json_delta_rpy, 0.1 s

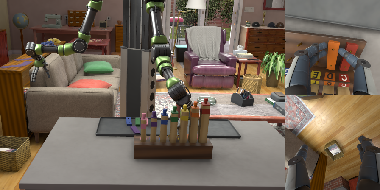R 275 -598 115, 0 0 -100, 100 0 0, 126, tips 0 -75 146, 12 74 147, -12 74 147. L 418 638 49, 4 -2 -100, -58 82 -4, 29, tips 0 24 145, 12 -23 147, -12 -23 146. Base. Camera 1790 1198 722, -81 -49 -31, -53 85 3

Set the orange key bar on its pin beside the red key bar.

{"right": {"position": {"x": 0.1, "y": 0.3, "z": 0.2}}, "left": {"position": {"x": -6.7, "y": -10.9, "z": 9.4}, "rotation": {"roll": 0.0, "pitch": 0.1, "yaw": -0.5}, "grip": 0.24, "thumb": {"thumb_x": 0.0, "thumb_y": 1.4, "thumb_z": -0.7}}}
